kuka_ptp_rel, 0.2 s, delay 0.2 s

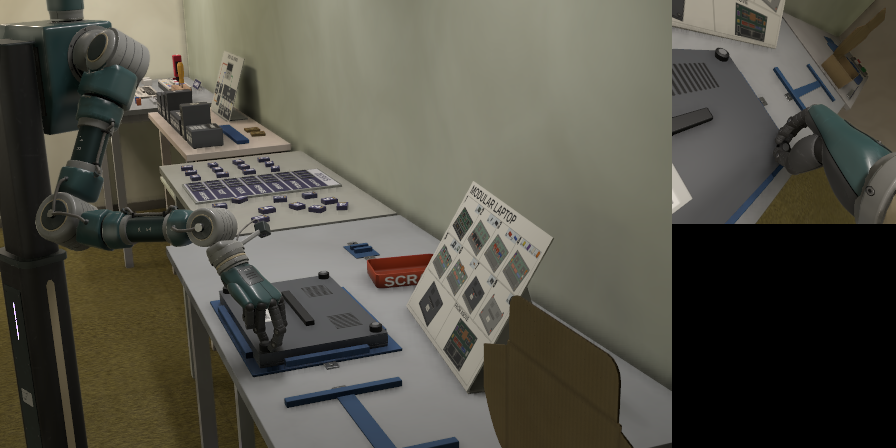R joints -32 5 74 102 17 -60 25, 20 -628 48, 1 -3 -100, 2 -100 3, 10, tips 17 36 123, 23 56 124, 6 67 126, -10 43 56, -22 42 51. Torso joints 813. Base. Camera -961 -1834 704, 67 69 -28, 71 -70 -4

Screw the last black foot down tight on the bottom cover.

PTP_REL {A1 4.72, A2 -0.11, A3 0.94, A4 0.30, A5 -8.40, A6 -5.10, A7 7.10}
GRIP(0.1)
SET_thumb({thumb_x 0.6, thumb_y 3.2, thumb_z -0.9})
SET_index({index_x 0.4, index_y -2.5, index_z -1.3})
SET_middle({middle_x 0.0, middle_y -4.0, middle_z -2.1})
